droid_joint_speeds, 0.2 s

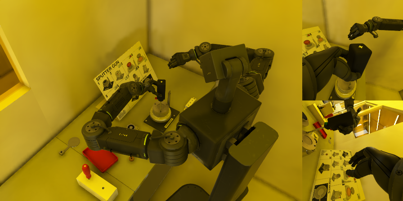R joints 55 76 -65 105 146 -32 -102, 526 -245 275, 56 35 -75, 9 88 47, 16, tips 13 25 105, 19 54 105, 6 54 105, -8 34 55, -17 32 50. L joints 78 36 -89 104 115 -35 21, 428 -65 273, -56 -53 -64, -69 72 1, 37, tips 12 -15 104, 20 -65 105, 5 -64 105, -9 -36 47, -18 -35 43. Torso joints 847. Base. Camera -237 588 1249, 50 -44 -75, -66 -75 0

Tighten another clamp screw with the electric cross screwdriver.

[0.00, -0.01, 0.00, -0.01, 0.00, 0.00, 0.00, 0.80, 0.000, 0.000, 0.000, 0.000, 0.000, 0.000, 0.000, 0.000, 0.000, 0.000, 0.000, 0.000, 0.000, 0.000, 0.000, 0.00, 0.00, 0.00, -0.01, 0.00, -0.01, -0.01, 0.74, 0.000, 0.000, 0.000, 0.000, 0.000, 0.000, 0.000, 0.000, 0.000, 0.000, 0.000, 0.000, 0.000, 0.000, 0.000, 0.000, 0.000, 0.000, 0.00]
